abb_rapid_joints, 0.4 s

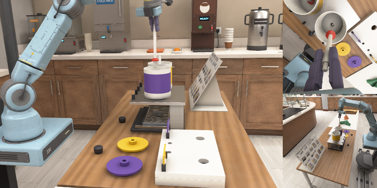R joints -42 31 -48 59 -1 111 87, 590 198 441, 12 22 -97, 86 -51 -1, 10. Torso joints 476. Base. Camera 693 -954 477, -14 95 -26, 99 14 -3
MoveAbsJ [-41.6,30.9,-48.1,58.8,-0.8,111.3,87.0], vmax, fine, tool0;
g_MoveTo 10.2;
Set_torso [475.9];
Set_base [0.0,0.0,0.0];

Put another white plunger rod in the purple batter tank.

MoveAbsJ [-45.2,32.2,-48.4,71.0,8.0,95.2,90.1], vmax, fine, tool0;
g_MoveTo 0.0;
Set_base [0.0,0.2,0.0];
